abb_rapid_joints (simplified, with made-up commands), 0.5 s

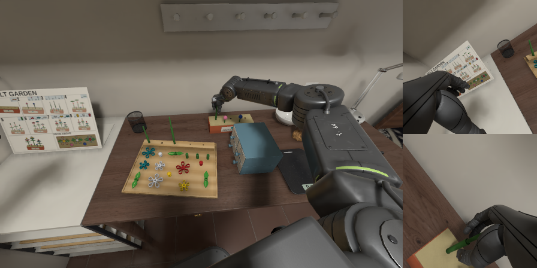R joints 91 45 -107 65 79 -41 30, 686 -327 131, 1 0 -100, 100 -1 1, 24, tips 13 21 104, 20 58 105, 5 58 105, -8 34 55, -18 33 50. L joints 155 78 -133 119 88 -74 40, 459 336 353, 0 0 -100, -100 0 0, 81, tips 13 10 103, 18 -89 104, 3 -90 105, -11 -90 102, -24 -88 86. Torso joints 672. Base. Head -21 46. Camera 129 -28 594, 65 -25 -72, -35 -93 0
T_ROB_R: MoveAbsJ [91.1,44.5,-107.4,65.0,79.3,-40.9,30.4], v10, fine, tool0;
T_ROB_R: g_MoveTo 24.4;
T_ROB_R: Set_thumb [13.0,21.0,103.9];
T_ROB_R: Set_index [19.6,58.2,105.1];
T_ROB_R: Set_middle [5.1,57.9,105.5];
T_ROB_R: Set_ring [-8.0,34.2,54.9];
T_ROB_R: Set_little [-18.1,32.7,49.6];
T_ROB_L: MoveAbsJ [155.5,77.5,-132.5,119.2,88.0,-74.3,39.8], v10, fine, tool0;
T_ROB_L: g_MoveTo 80.6;
T_ROB_L: Set_thumb [12.6,10.4,103.3];
T_ROB_L: Set_index [17.7,-89.1,104.2];
T_ROB_L: Set_middle [3.4,-89.5,105.2];
T_ROB_L: Set_ring [-10.5,-90.1,102.1];
T_ROB_L: Set_little [-23.7,-87.9,85.7];
Set_torso [672.3];
Set_base [0.0,0.0,0.0];
Set_head [-20.8,45.8];

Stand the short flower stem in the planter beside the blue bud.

T_ROB_R: MoveAbsJ [94.7,45.7,-105.8,67.0,80.4,-45.5,29.3], v80, fine, tool0;
T_ROB_R: g_MoveTo 24.3;
T_ROB_R: Set_thumb [13.1,20.8,103.9];
T_ROB_R: Set_index [19.5,58.1,105.1];
T_ROB_R: Set_middle [5.2,57.8,105.5];
T_ROB_R: Set_ring [-8.0,34.2,54.6];
T_ROB_R: Set_little [-18.0,33.0,49.8];
Set_base [0.2,0.0,0.0];
